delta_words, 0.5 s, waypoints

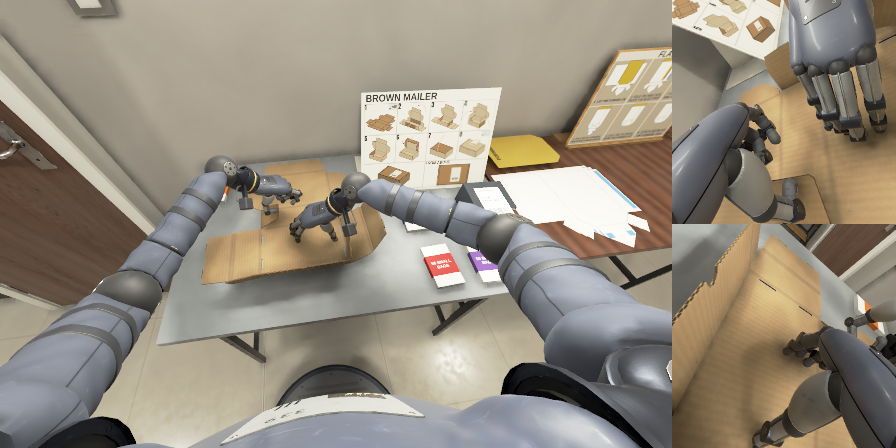R -59 614 400, -1 100 2, -100 -1 0, 96, tips 15 -7 124, 21 99 125, 2 108 124, -13 100 121, -28 99 105. L -157 588 489, 6 100 4, -88 7 -47, 27, tips 16 -17 107, 16 -75 108, 6 -44 74, -10 -40 66, -22 -39 60. Base. Head -6 54. Camera 629, 0 81 59, 100 0 0

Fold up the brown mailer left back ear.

R right 2 down 16 near 1 tipnear 1 tipright 3 close 39t500530502i499485503m502488502l500500500 L left 6 up 2 away 1 tipaway 0 close 1t500499500i500500500m500500500r500500500l500500500 B500500500 E501500
